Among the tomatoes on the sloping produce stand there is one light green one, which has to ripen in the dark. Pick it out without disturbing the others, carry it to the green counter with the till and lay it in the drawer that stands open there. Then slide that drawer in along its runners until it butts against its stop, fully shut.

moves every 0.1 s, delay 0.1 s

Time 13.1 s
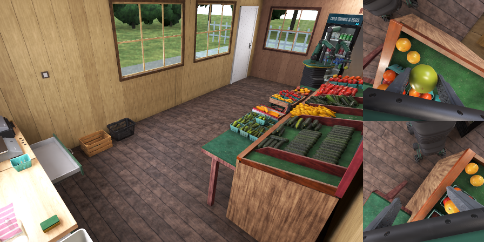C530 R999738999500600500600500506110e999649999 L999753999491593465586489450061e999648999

B448471496
B450473496
B455476496
B463480497
B473485498
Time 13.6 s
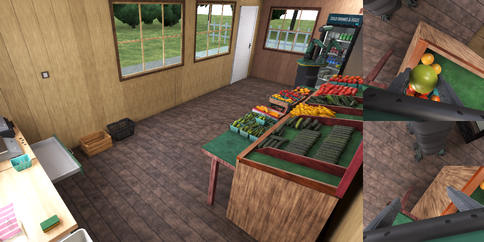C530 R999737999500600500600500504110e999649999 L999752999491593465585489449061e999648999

B484491499
B495496498
B502494493
B507487483
B512478472
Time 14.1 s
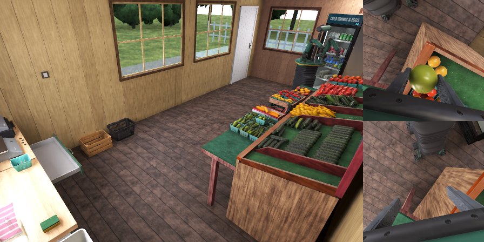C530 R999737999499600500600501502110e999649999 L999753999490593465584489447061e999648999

B516469463
B518461454
B520455445
B523450438
B525446433
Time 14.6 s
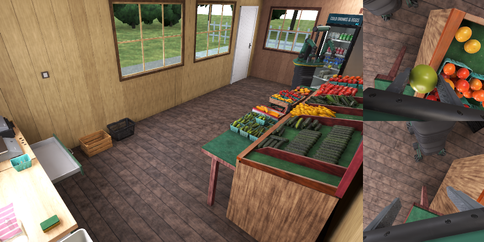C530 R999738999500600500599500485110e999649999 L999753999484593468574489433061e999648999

B526443429
B526441426
B527440425
B527439425
B526441427
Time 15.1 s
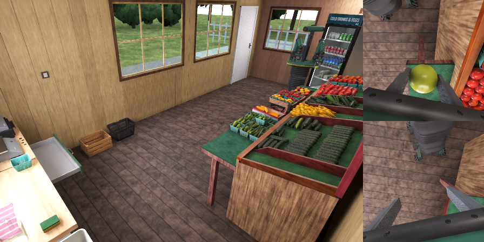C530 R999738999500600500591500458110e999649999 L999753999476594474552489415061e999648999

B525444431
B524448436
B521453442
B518460449
B516467458
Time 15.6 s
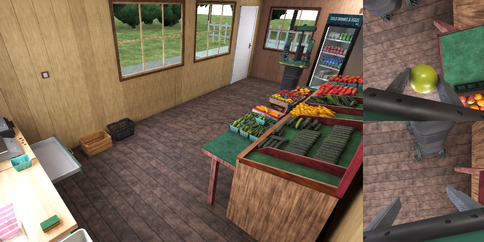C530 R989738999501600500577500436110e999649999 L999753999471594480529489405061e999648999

B513475468
B509483478
B505491488
hold
B503500501
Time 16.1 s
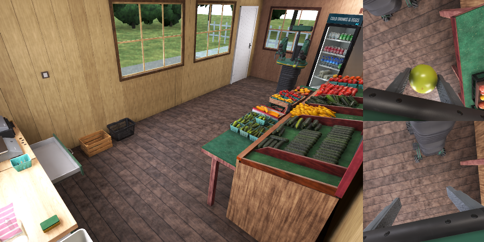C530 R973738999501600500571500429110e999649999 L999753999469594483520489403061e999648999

B506499501
B510497500
B514496500
B518496501
B521495501
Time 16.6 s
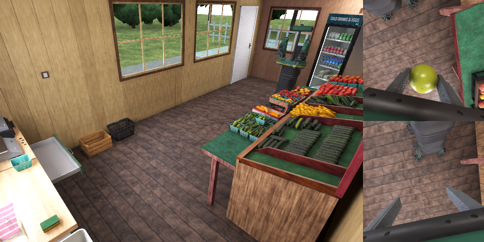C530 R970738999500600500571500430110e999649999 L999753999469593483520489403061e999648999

B524495500
B527494500
B530494500
B534493500
B537492500
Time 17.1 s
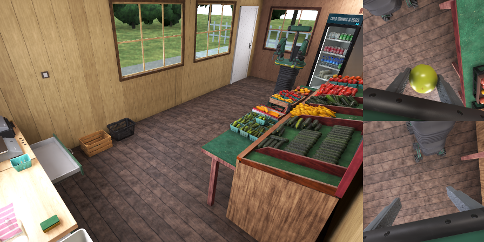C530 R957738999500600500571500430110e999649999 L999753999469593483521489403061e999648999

B540491500
B542490500
B545490500
B548489501
B551489501
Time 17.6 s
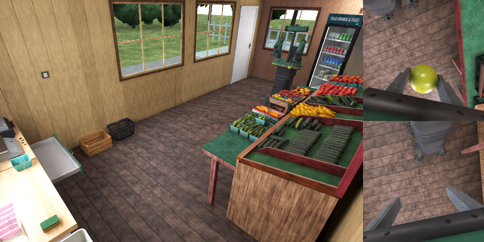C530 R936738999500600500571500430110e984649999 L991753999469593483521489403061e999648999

B553488500
B555488500
B558487500
B560487500
B562487501
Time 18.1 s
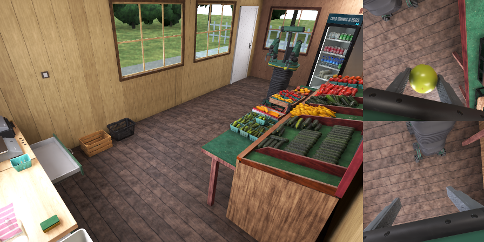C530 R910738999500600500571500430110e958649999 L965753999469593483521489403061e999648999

B563486501
B565485500
B566485500
B567485500
B569485500
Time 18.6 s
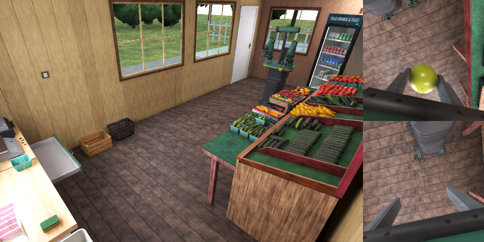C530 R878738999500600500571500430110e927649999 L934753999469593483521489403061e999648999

B570485501
B571484501
B571484500
B572484500
B572484501
